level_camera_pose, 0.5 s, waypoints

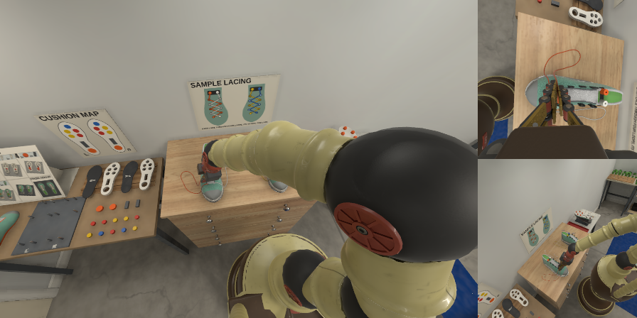R -139 672 376, -29 93 23, -25 -30 92, 2. Camera 1733, 0 82 58, 100 -1 0
R465668344471593523475470592002

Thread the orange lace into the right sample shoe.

R468669345471593523475470592000
